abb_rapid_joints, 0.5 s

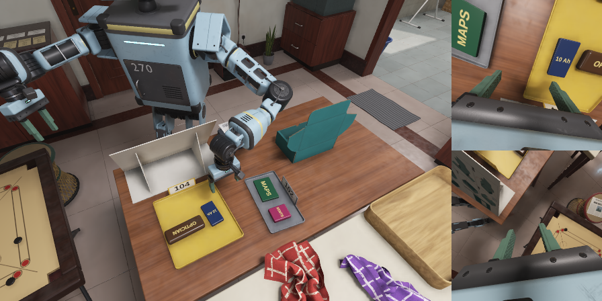R joints 93 31 -59 84 85 -100 -41, 540 -158 384, 12 26 -96, 99 0 13, 50. L joints 51 62 -57 102 67 -84 78, 407 389 97, -1 1 -100, 69 -72 -1, 100. Torso joints 509. Base. Camera 976 546 916, -66 -17 -73, -24 97 -2
T_ROB_R: MoveAbsJ [92.8,31.1,-59.0,83.8,85.1,-100.2,-40.7], vmax, fine, tool0;
T_ROB_R: g_MoveTo 49.5;
T_ROB_L: MoveAbsJ [51.3,62.3,-56.6,101.8,67.4,-84.3,77.9], vmax, fine, tool0;
T_ROB_L: g_MoveTo 99.6;
Set_torso [509.2];
Set_base [0.0,0.0,0.0];

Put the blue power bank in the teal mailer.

T_ROB_R: MoveAbsJ [92.8,31.2,-59.0,84.0,85.1,-100.2,-40.5], vmax, fine, tool0;
T_ROB_L: MoveAbsJ [59.7,45.8,-58.3,80.7,63.2,-87.1,73.1], vmax, fine, tool0;
Set_base [-0.1,0.1,0.0];
